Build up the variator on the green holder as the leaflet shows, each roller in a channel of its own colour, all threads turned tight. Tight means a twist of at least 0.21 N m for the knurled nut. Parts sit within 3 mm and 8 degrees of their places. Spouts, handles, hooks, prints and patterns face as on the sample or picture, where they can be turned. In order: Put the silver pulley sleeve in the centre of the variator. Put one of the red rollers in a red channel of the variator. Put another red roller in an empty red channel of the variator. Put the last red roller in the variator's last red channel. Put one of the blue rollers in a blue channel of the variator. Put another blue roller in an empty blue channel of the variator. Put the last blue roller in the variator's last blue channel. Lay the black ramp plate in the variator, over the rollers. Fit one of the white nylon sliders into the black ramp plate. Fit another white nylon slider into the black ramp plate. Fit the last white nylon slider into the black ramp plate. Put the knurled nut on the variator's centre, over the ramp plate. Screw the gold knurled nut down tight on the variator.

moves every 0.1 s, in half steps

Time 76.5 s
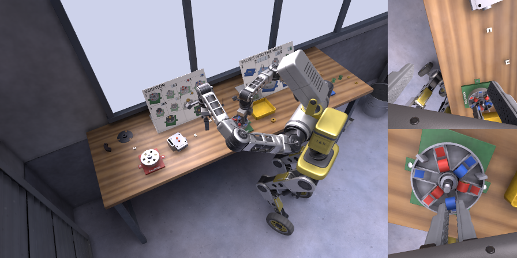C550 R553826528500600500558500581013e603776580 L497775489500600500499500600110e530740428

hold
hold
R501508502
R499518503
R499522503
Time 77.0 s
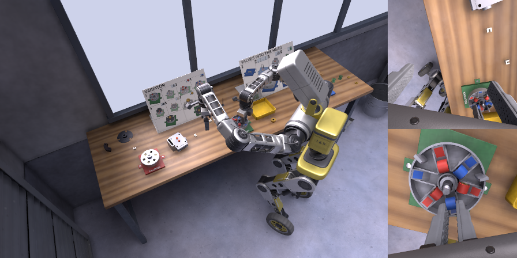C550 R553828528500600500558500581013e603777580 L497775489500600500499500600110e530740428

R500522500
R500516500
R500510500
R500504500
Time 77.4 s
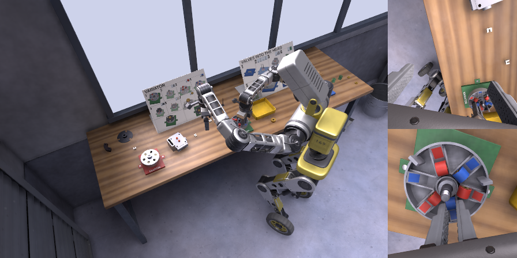C550 R553832528500600500558500581013e603779580 L497775489500600500499500600110e530740428

hold
hold
R500500500500500500510
R500500500500500500505
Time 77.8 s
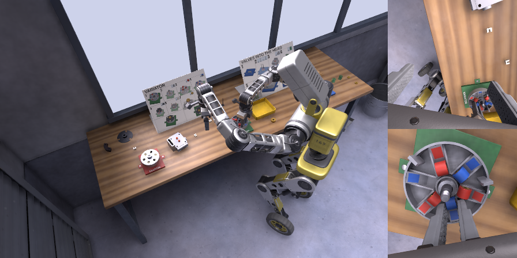C550 R553832528500600500558500581017e603779580 L497775489500600500499500600110e530740428

hold
hold
R500494500
R500484500
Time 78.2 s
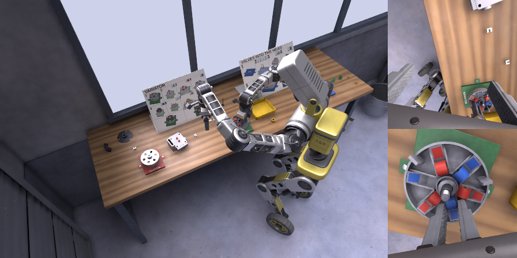C550 R553831528500600500558500581018e603779580 L497775489500600500499500600110e530740428

R500466500
R500446500
R508438505500502500503
R519442516500504500500
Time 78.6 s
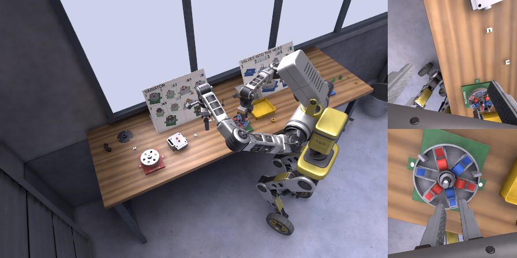C550 R554822529500600500559501581021e604774580 L497775489500600500499500600110e530740428

R542458538502510499504
R567476560500518500500
R585492574500522500505
R594498581499522498500e600496572
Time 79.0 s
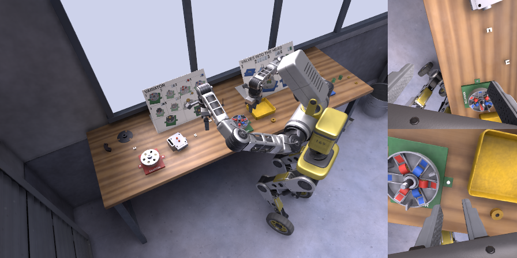C550 R569815542499600500569501572030e616771592 L497775489500600500499500600110e530740428

R597500582499522498503
R598500583499520498500
R596502584502518499500
R596502584502516499500
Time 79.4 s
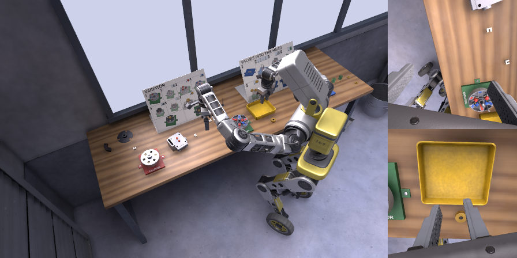C550 R590815560499600500579501561033e642772604 L497775489500600500499500600110e530740428

R596500584499514498500
R596500584499514498500
R596502584501514497500
R596502584501514497500
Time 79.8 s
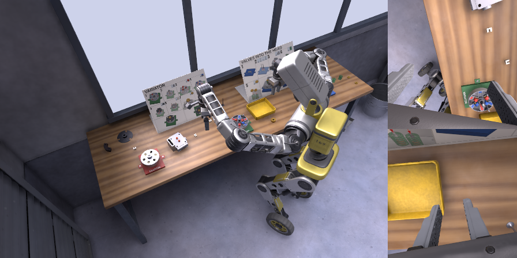C550 R611816578500600500585500553033e673774605 L497775489500600500499500600110e530740428

R596500584500512500500
R597500582500512500500
R595500583502512499500
R594500585502512499500
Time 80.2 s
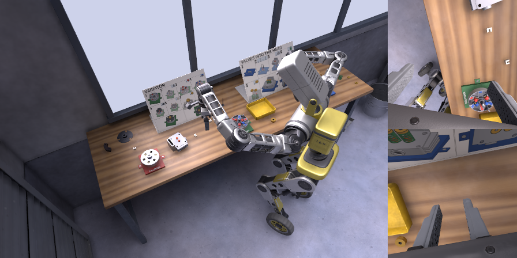C550 R632816596499600500589501545033e700774595 L497775489500600500499500600110e530740428

R594500585502510499500
R594500585502506499500e562502448
R594500585500504500500e547504455
R593500586e535504465
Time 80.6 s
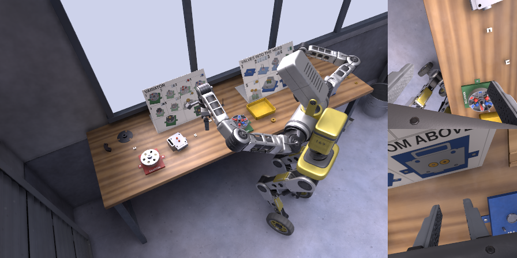C550 R652815614499600499591501541033e715774583 L497775489500600500499500600110e530740428

R591500587
R589500589501500497500
R587500592
R584500596502500499500
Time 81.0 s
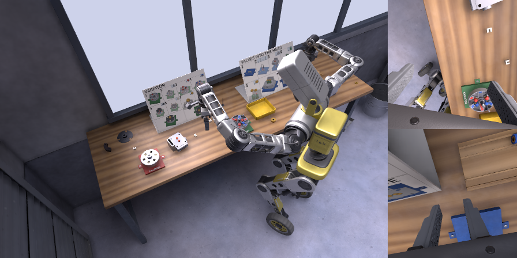C550 R670815631500600499592501540033e718774579 L497775489500600500499500600110e530740428

R581500598
R578500600e471504534
R570504596e461506540
R563510588
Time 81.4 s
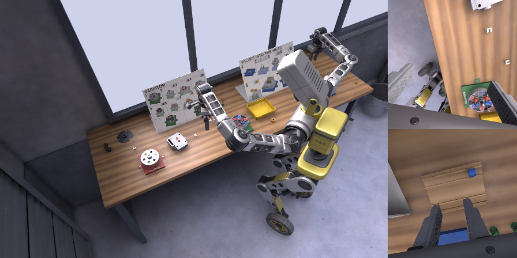C550 R687816651499600499592501540033e713774585 L497775489500600500499500600110e530740428

R548522571
R532540548
R515554528
R504560514
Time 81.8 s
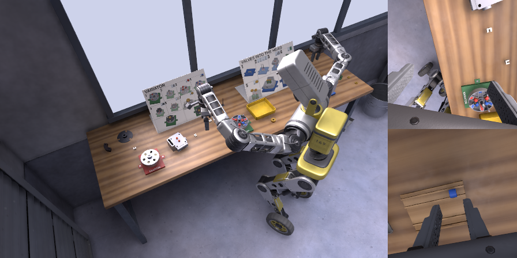C550 R696825662500600499592500540033e706774591 L497775489500600500499500600110e530740428

R499554505
R498540501
R499522498
hold
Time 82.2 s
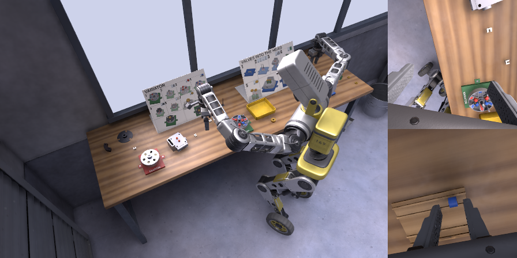C550 R696833662500600500591500540033e706774591 L497775489500600500499500600110e530740428

R500502500
hold
hold
R498508501
R498518501
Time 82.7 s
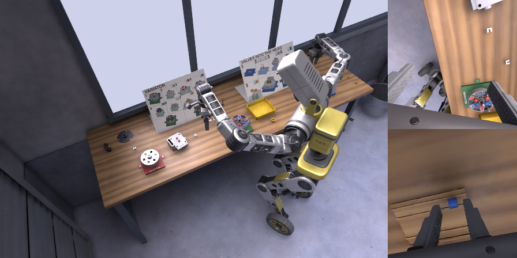C550 R696834663500600500591500540033e706774591 L497775489500600500499500600110e530740428

R500526500
R500528500
R500522500
R500516500
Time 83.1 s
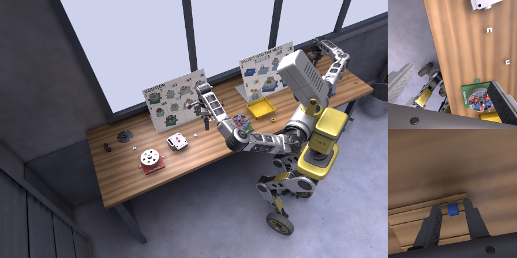C550 R696839663500600500592500540033e705775592 L497775489500600500499500600110e530740428

hold
hold
hold
R500500500500502500467
hold
